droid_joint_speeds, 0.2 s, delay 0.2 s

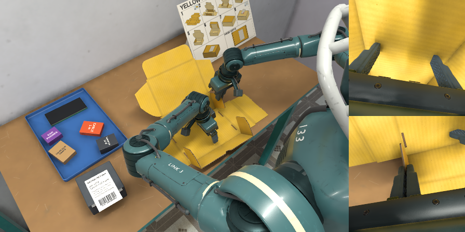R joints 79 31 -97 87 73 -72 60, 524 -136 81, 15 0 -99, 1 100 0, 3. L joints 69 15 -97 80 79 -59 -25, 454 -28 17, 0 -28 -96, 100 -1 0, 92. Torso joints 480. Base. Camera 3 416 879, 52 -34 -78, -55 -83 -1

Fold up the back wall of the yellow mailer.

[-0.09, 0.19, -0.31, 0.59, -0.91, 0.21, 0.77, 0.97, 0.01, 0.00, 0.01, 0.00, 0.01, -0.01, 0.00, 0.16, -0.007, 0.000, 0.000, 0.00]
